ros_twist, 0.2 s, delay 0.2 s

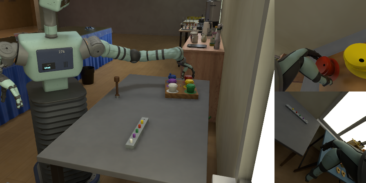R 510 -236 215, 0 0 -100, 82 57 0, 81, tips 13 -10 103, 18 89 104, 3 90 105. L 191 865 72, 0 -1 -100, -10 -99 1, 69, tips 12 1 104, 20 -81 105, 6 -81 105. Base. Camera 1475 -204 575, -83 43 -35, 46 89 0

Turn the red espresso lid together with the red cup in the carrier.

right_twist: {linear: {x: 0.000, y: 0.000, z: 0.000}, angular: {x: 0.00, y: 0.00, z: 0.00}}
right_gripper: {position: 0.081}
right_thumb: {thumb_x: 0.000, thumb_y: 0.000, thumb_z: 0.000}
right_index: {index_x: 0.000, index_y: 0.000, index_z: 0.000}
right_middle: {middle_x: 0.000, middle_y: 0.000, middle_z: 0.000}
left_twist: {linear: {x: 0.000, y: 0.000, z: 0.000}, angular: {x: -0.02, y: -0.01, z: 1.01}}
left_gripper: {position: 0.066}
left_thumb: {thumb_x: 0.000, thumb_y: 0.000, thumb_z: 0.000}
left_index: {index_x: 0.000, index_y: 0.000, index_z: 0.000}
left_middle: {middle_x: 0.000, middle_y: 0.000, middle_z: 0.000}
cmd_vel: {linear: {x: 0.000, y: 0.000}, angular: {z: 0.00}}
